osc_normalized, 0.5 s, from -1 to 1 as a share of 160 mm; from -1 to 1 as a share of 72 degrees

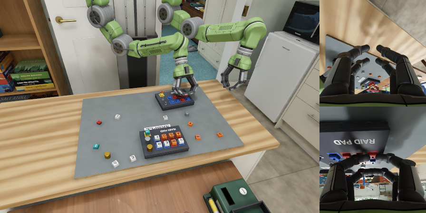R 451 185 43, 57 10 -82, -14 99 2, 10, tips 18 -12 130, 18 13 131, -18 5 129, -18 -5 129. L 470 385 96, 13 -20 -97, 84 54 0, 14, tips 18 15 147, 18 -15 146, -18 -15 146, -18 15 147. Base. Camera 1118 -107 546, -76 18 -63, 20 98 4

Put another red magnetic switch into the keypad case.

[0.034, 0.037, 0.109, 0.000, 0.000, 0.000, 1.00, 0.000, 0.000, 0.000, 0.000, 0.000, 0.000, 0.000, 0.000, 0.000, 0.000, 0.000, 0.000, 0.002, 0.002, -0.002, 0.000, 0.000, 0.000, 0.77, 0.000, 0.000, 0.000, 0.000, 0.000, 0.000, 0.000, 0.000, 0.000, 0.000, 0.000, 0.000, 0.000, 0.000, 0.000]
